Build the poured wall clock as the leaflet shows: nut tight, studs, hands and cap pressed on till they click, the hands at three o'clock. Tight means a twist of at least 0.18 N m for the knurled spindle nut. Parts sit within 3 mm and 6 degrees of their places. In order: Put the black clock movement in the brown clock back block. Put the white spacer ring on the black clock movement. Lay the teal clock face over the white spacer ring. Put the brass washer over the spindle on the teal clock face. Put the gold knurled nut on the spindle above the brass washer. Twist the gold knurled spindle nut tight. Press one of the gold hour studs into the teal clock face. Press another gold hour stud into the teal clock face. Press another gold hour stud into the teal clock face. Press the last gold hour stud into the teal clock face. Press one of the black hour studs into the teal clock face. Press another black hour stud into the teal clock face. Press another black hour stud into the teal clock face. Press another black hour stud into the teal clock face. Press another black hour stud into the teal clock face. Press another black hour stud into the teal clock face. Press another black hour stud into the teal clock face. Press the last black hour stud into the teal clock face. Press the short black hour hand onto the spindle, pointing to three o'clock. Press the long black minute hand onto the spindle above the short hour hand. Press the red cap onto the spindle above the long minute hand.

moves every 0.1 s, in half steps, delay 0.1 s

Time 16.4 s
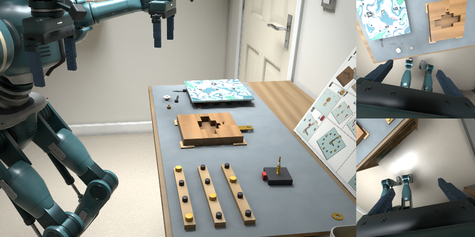C524 R429564438499600500472500404110e357509419 L483566535500600500471500404110e469540603

hold
R500502500 L500502500
Re501494498 Le500496502
Re501486496 Le501490506
Re503478493 Le501486506
Re502476491 Le502486508
Re504476491 Le502484508
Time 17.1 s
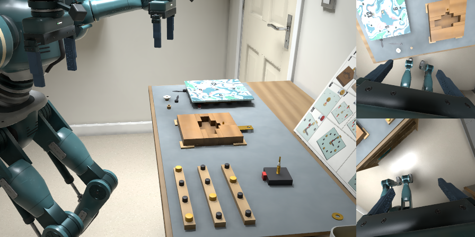C524 R429564438499600500471500404110e357507418 L483566535500600500471500404110e469538604

Re503478493 Le501484506
R500500500e503480495 L500500500e501484506
R500498500e503484495 L500498500e501488504
Re501490498
hold
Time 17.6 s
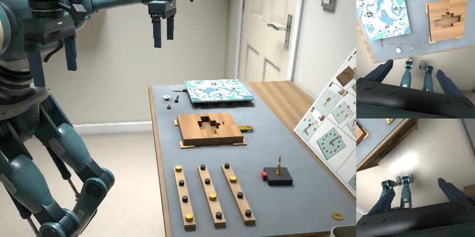C524 R429564438499600500471500404110e358501417 L483566535500600500471500404110e470534606

hold
hold
hold
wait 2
R499500496500502500500
R494500491500504500500
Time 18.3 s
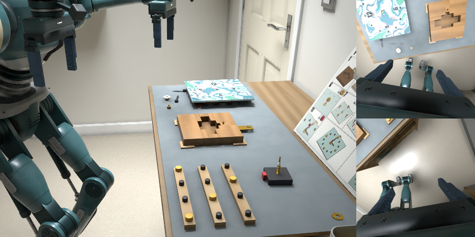C524 R429564437499600500471500404110e358500417 L483566535500600500471500404110e470534606

R490500486501506498500
R485500481501510498500e476512495
R480502476501512498500e470512497
R478504474503514497500e468518493
R475508473503516497500e465528490
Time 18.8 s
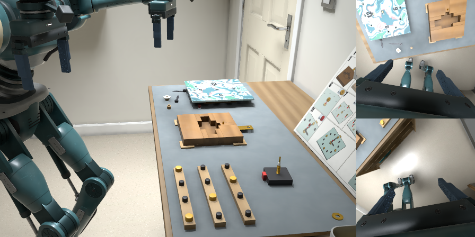C524 R425564433501600502464502407110e353503415 L483566535500600500471500404110e470534606

R475510473505516497500e465532490
R474514477508516498500
R475518479508516498500
R476524485508516498500
R480526492510514498500
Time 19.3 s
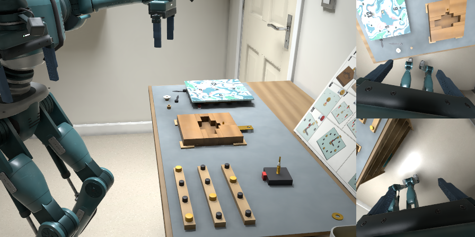C524 R419568427505600508450509414110e343513412 L483566535500600500471500404110e470534606

R485530499512510499500e483556488
R491532506512508499500e492564485
R497534513512506499500e501568485 L500500500
R503534522510502500500e509566486
R511532530511498502500e523562484
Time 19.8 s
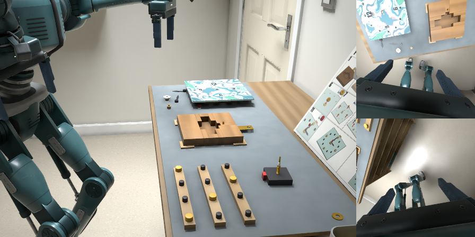C524 R416577428507598518443519420110e338530408 L483566535500600500471500404110e470534606

R517528535509494502500e531556484
R519526539504492501500e538554487
R522520542502490501500e545548489 Le498500500
R527516543500488500500e553538490
R529510543496486501500e557524491
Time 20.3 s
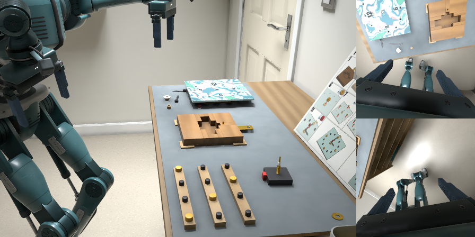C524 R422584440504597524450523416110e350547404 L483566535500600500471500404110e470534606

R524508542494486501500e558514494
R524502540492486500500e557508497
R521500536490484500500e557502499
R519498530488486501500e553494500
R519498526488488501500e552490502
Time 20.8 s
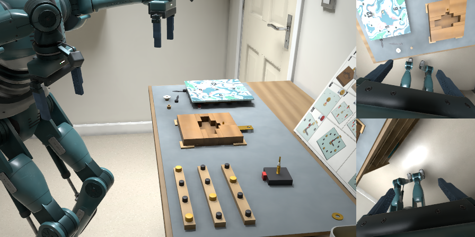C524 R428585449501599516461515409110e363549404 L483566535500600500471500404110e470534606

R515496521488490501500e546490504
R512494518487490499500e540486505
R510494514487492499500e531480503
R509496510489492498500e526482504
R508496506492494500500e521488503
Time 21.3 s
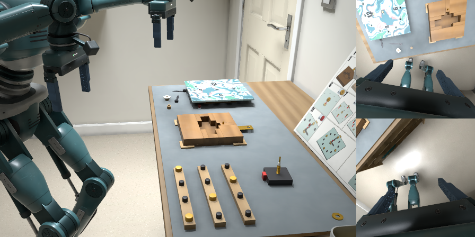C524 R432583454500600503470503405110e376544405 L483566535500600500471500404110e470535606

R503498505494496499500e515492503
R502498501496498499500
hold
hold
hold
B502498502
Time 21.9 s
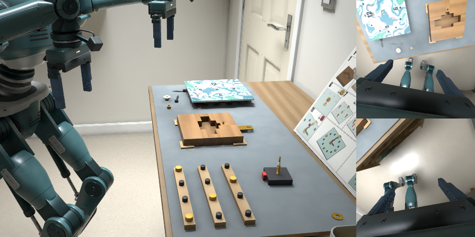C524 R432583455500600500472500404110e378543405 L483566535500600500471500404110e470534606

B506494506
B512489512
B518484518
B523479523
B528475527
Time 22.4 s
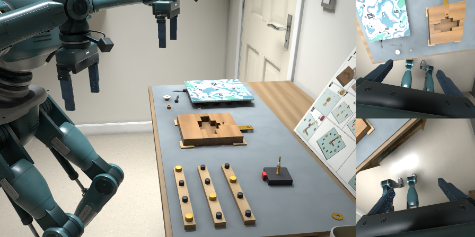C524 R440583451500600500476500403110e385543400 L487566533500600499475500403110e471534604

B532471531
B535469535
B537467537
B539466538
B540465539
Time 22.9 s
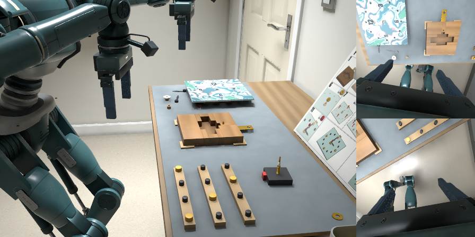C524 R464583440500600500489500401110e415543384 L501566528500600500488500401110e475534596

B540465539
B539466538
B537468536
B533470533
B530473530
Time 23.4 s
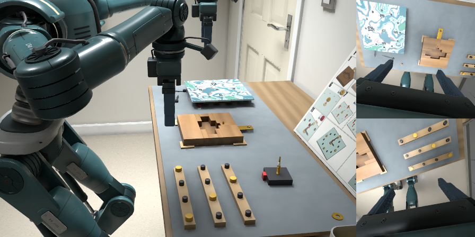C524 R494583432500600500503500400110e453543369 L517566524500600500502500400110e482534588

B526477526
B521482521
B515486515
B509491510
B504496504
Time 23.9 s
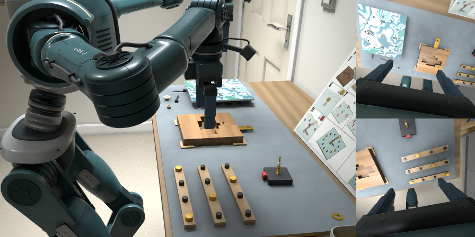C524 R510583430500600500511500401110e478543363 L526566523500600500510500401110e487534584

hold
hold
hold
hold
R513506501500526500500 L486510511500500500495e488496517
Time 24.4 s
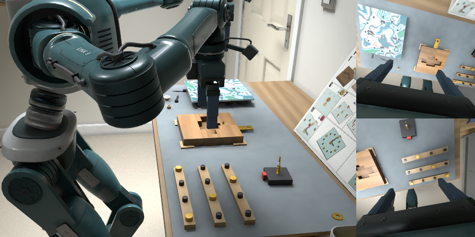C524 R511583430500600500511500401110e479543363 L527566523500600500510500401110e487534584

R525512502500554500493 L471522525500500500483e473492535
R538518503500578502500 L454536540e455486554
R546520504500596500492 L442546551500500500483e443500565
R550522503500606500500 L435552556e438518566
R550524505500608500495 L431554557500498502485e435530563
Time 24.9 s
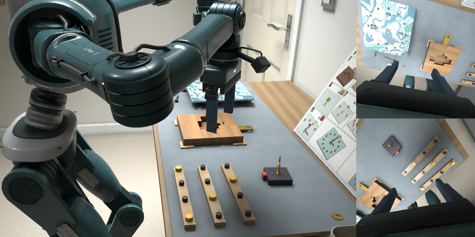C524 R520587430500600500449500414099e483544365 L516574533501600500511500401081e478533594

R550526505500606500500 L431552557e428528560
R550526503500606500496 L431552557500498502485e423524555
R550524503502606500500 L433552557
R550524503502608500496 L433554557500500500485
R550526503500608500500 L433552557500500500500
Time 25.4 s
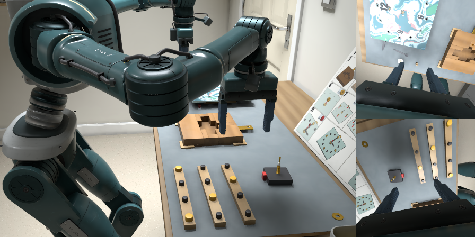C524 R534594431499600500400499497086e489547370 L497589548500600500512500401052e458540610

R550528505500606500495 L435548554500500502492
R550528505500606500500 L448540543
R550530503500606500496 L464528531
R550532503500606498500 L483514516500498500500
R548534503500602498500 L495504505
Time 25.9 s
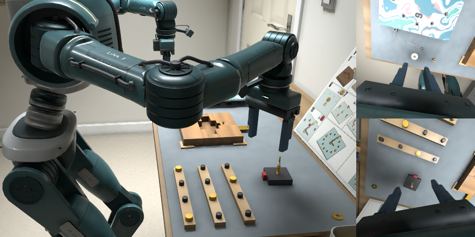C524 R547602432499600500444499583077e495550377 L484600560500600500512500401040e436544617

R539534501500582500500e518508524
R527530502500558500500
R513516501500532500500
R504504501500510500503
hold
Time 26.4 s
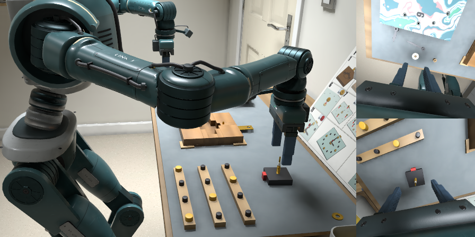C524 R555608433499600500498500600077e499553383 L484600560500600500513500401040e434544617

R500500500500498498494
hold
R500500498500500500500
hold
R500500500
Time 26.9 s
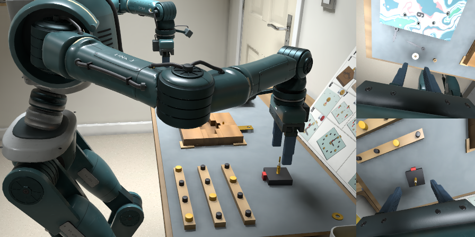C524 R555608433500600500497500600074e499553382 L484600560500600500513500401040e434544617

hold
R500502500
R500514500
R500528500500498500500
R498540500
R498548500500498500500
R500556500500498500500
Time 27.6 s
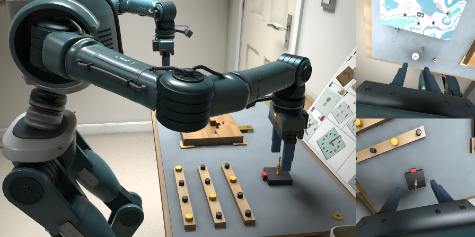C524 R555614433500600500497500600074e498555383 L484600560500600500513500401040e434544617

R500556500500498500473
R500536500
hold
hold
hold
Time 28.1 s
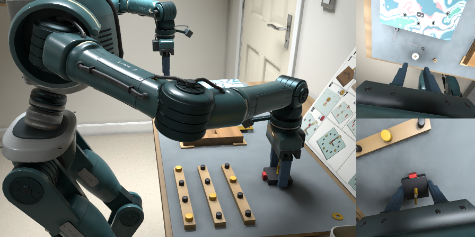C524 R555624433500600500495500600056e498560384 L484600560500600500513500401040e434544617

hold
R500498500
R500488500
R499476504500496500500
R489470521500472500500
R476470538500442500500
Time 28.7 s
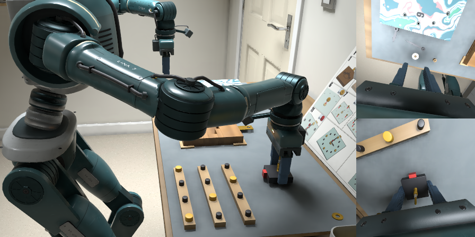C524 R555622433500600500494500600055e498559384 L484600560500600500513500401040e434544617

R466474555500418500500
R460480565500404500500
R458484567500400500500
R461486569500398500500
R459488569500398500500
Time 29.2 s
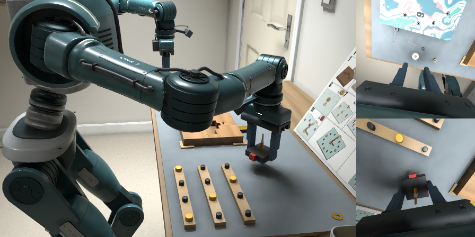C524 R544615449500600500421500561055e502556389 L484600560500600500513500401040e434544617

R458490567500398500500
R458490567500398500500e518490533
R458490567500398500500e519490539
R459492569500398500500e521490544
R458494567500400500500
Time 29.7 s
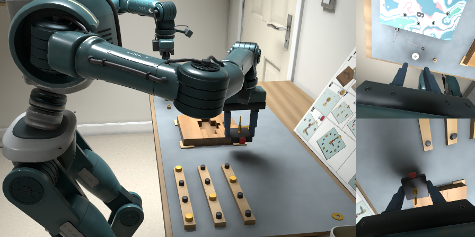C524 R534613466500600500402500479055e506555396 L484600560500600500513500401040e434544617

R460494567500400500500
R458496567500398500500
R459498569500398500500
R460502567500400500500
R464508558500412500500
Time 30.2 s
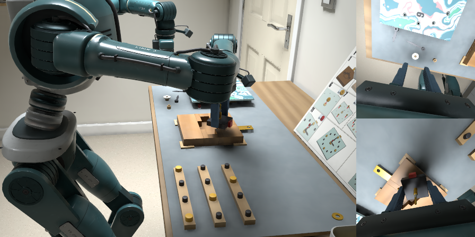C524 R523611485500600500461500408055e511553410 L484600560500600500513500401040e434545617

R472514548502428500500
R484518526502458500500
R494518510
R500512500
hold
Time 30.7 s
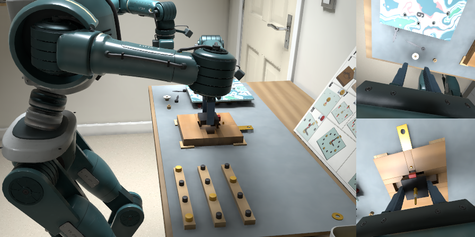C524 R517615495500600500513500401055e512555419 L484600560500600500513500401040e434545617

hold
hold
R502500500503498497500
R502504501514496489500
R500506502516496488500
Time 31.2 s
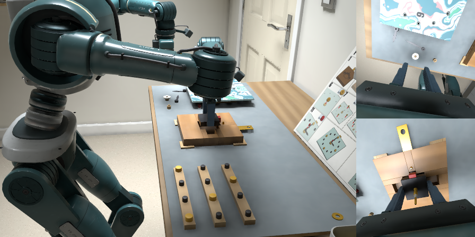C524 R517616495502600503513502401055e512555419 L484600560500600500513500401040e434545617

R500508502
R500508500
R497504497
R495502495
hold
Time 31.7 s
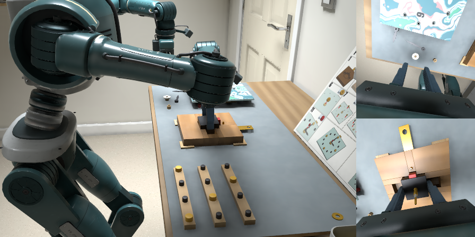C524 R517618494506599509515507401055e511557415 L484600560500600500513500401040e434545617

R500504498
R500508500495502503500
R500510500491500506500
R500510502490500509500
R500510502490500509500
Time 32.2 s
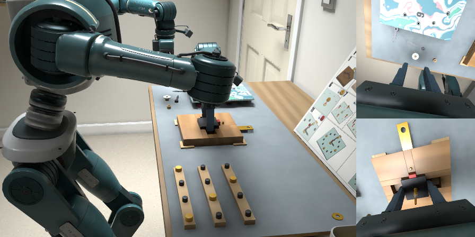C524 R517619494503600504515504401055e511557417 L484600560500600500513500401040e434545617

R502510501
R502510500
R500510500
R500510500
R500512500
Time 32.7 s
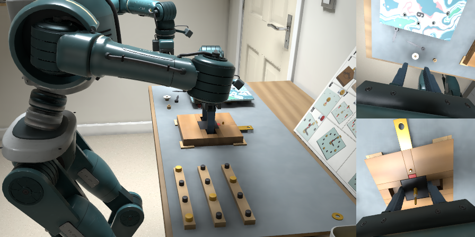C524 R517622495500600500514500401055e511558420 L484600560500600500513500401040e434545617

R500512500
R500514500
R500516500
R500500500
hold
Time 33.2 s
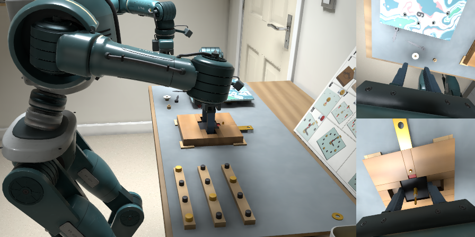C524 R517623495500600500514500401055e511559420 L484600560500600500513500401040e434545617

hold
hold
hold
hold
R500500500500500500514
R500500500500500500512
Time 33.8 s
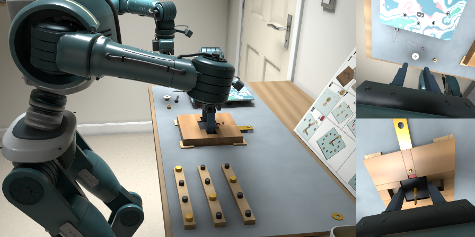C524 R517623495500600500515500401056e511559420 L484600560500600500513500401040e434545617

hold
R500500502
R500488502 L500510500
R500464500 L500528500
R498436490 L502554500
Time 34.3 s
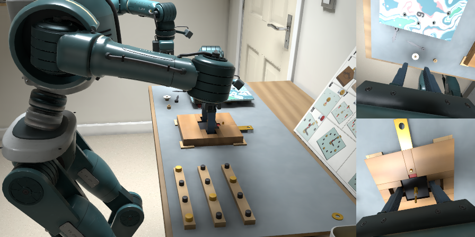C524 R517621495500600500515500401067e511558420 L484601560500600500513500401040e434545617

R496416474 L502576501
R494416450 L500578502
R492432424 L500562502
R490454406 L502538500
R488470396498502500500
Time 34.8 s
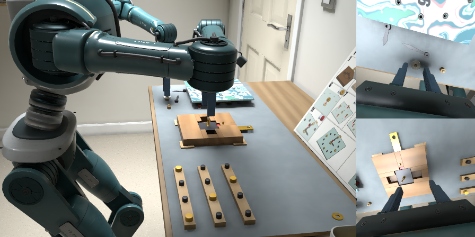C524 R516601482501600501514501401067e511548409 L484619560500600500513500401040e436549617

R487482392 L500502500
R488490390
R488498390
R488504390
R488506390499502502500
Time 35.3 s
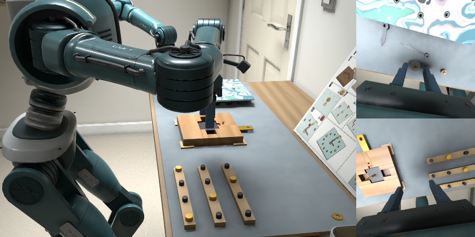C524 R512598453501600500514500401067e498546381 L484620560500600500513500401040e436550617

R489510392
R490512406
R491510426
R493506454
hold
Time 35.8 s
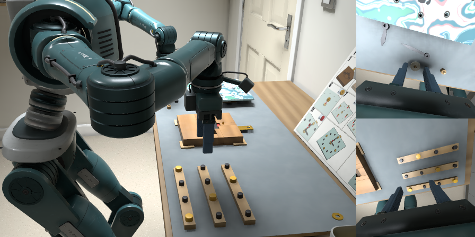C524 R510600428500600500513500401067e477547361 L484620560500600500513500401040e436550617

R501500498
hold
R500500500
L500502500
L502502501500502500500
L502506501
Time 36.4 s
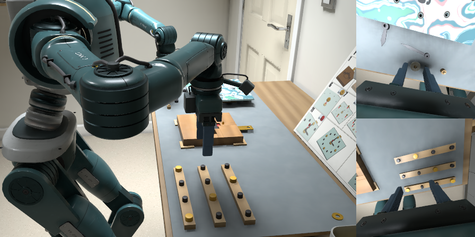C524 R510600427499600500513500401067e475546360 L484620560500600500513500401040e436550617

L502508500
L500510500
L500512500
L500512500
L500512500
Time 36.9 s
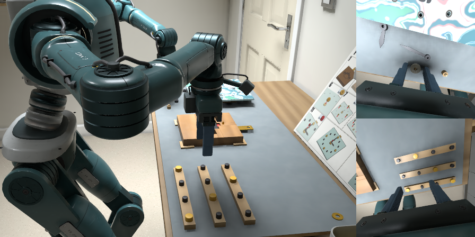C524 R510600427499600500513500401067e475546360 L485623560500600500512500401040e437551616

L500512500
L500512500
L500510500
L500500500
hold
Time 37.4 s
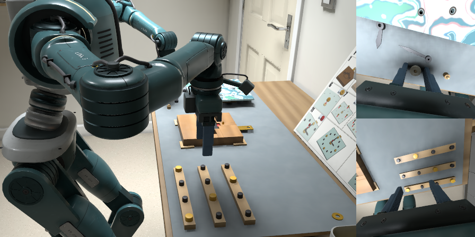C524 R510600427499600500513500401067e475546360 L485625560500600499512499401040e437551616

hold
hold
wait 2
L500490500
L500482500
L498486500
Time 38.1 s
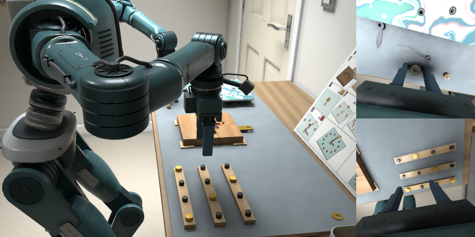C524 R510600427499600500513500401067e475546360 L485624560500600500512500401040e437551616

L498496499
hold
hold
L500500500500500500480
hold
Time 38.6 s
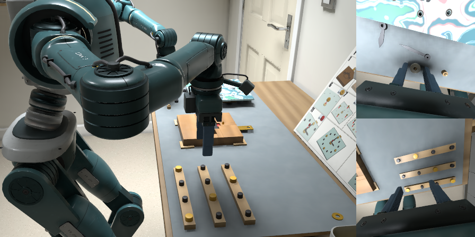C524 R510600427499600500513500401067e475546360 L485622560500600500512500401039e437550617

hold
hold
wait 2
L500498500500500500493
L500484500500500500504
L503470495
